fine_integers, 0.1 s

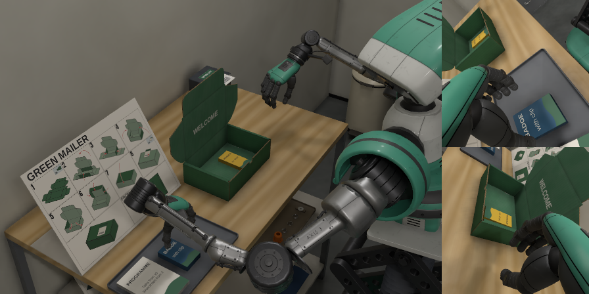R 516 -229 947, 5 13 -99, 33 93 14, 36, tips 15 21 124, 21 72 125, 4 72 125, -12 72 122, -28 75 109. L 475 374 894, -1 1 -100, 2 100 1, 74, tips 15 -2 124, 21 -91 126, 4 -91 126, -12 -92 122, -27 -89 109. Base. Camera -186 1189 1954, 44 -67 -60, -84 -54 -1
51573,-22859,94678,5336,30627,2091,3576,1518,2132,12426,2108,7223,12516,363,7194,12540,-1214,7226,12193,-2763,7507,10896,47549,37426,89405,-243,-31358,-203,7423,1508,-203,12446,2128,-9150,12557,360,-9103,12562,-1233,-9172,12170,-2681,-8946,10900,0,0,0

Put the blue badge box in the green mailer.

51635,-22940,94626,5337,30631,2091,3584,1531,2110,12428,2105,7229,12514,366,7201,12537,-1211,7232,12190,-2768,7511,10894,47623,37327,89394,-247,-31302,-280,7481,1510,-177,12444,2123,-9209,12552,364,-9130,12563,-1228,-9177,12167,-2767,-9314,10724,-3,-1,3
